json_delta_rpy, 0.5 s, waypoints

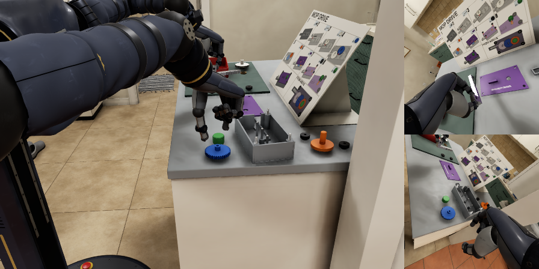R 452 -107 1006, 0 0 -100, 69 72 0, 27, tips 15 17 124, 15 75 125, 6 43 74, -10 41 66, -21 39 59. L 434 353 1011, 0 1 -100, -86 -51 -1, 3, tips 15 -35 124, 16 -61 126, 7 -45 63, -10 -43 56, -22 -42 51. Base. Camera 470 -685 1286, -7 89 -45, 100 6 -4

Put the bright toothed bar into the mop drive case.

{"right": {"position": {"x": -0.1, "y": -0.1, "z": -0.1}, "thumb": {"thumb_x": -0.1, "thumb_y": 0.1, "thumb_z": 0.0}, "index": {"index_x": 0.0, "index_y": -0.2, "index_z": 0.0}, "middle": {"middle_x": 0.0, "middle_y": 0.3, "middle_z": -0.2}, "little": {"little_x": 0.4, "little_y": -0.8, "little_z": -0.5}}, "left": {"position": {"x": 48.3, "y": -68.6, "z": 0.6}, "rotation": {"roll": 0.1, "pitch": -0.7, "yaw": -49.5}, "grip": 0.00, "thumb": {"thumb_x": 5.1, "thumb_y": -33.5, "thumb_z": -16.7}, "index": {"index_x": 6.3, "index_y": 34.1, "index_z": -17.2}, "middle": {"middle_x": -0.1, "middle_y": 0.8, "middle_z": 0.6}, "ring": {"ring_x": -0.1, "ring_y": -0.2, "ring_z": -0.1}, "little": {"little_x": 0.4, "little_y": 0.0, "little_z": -0.1}}}
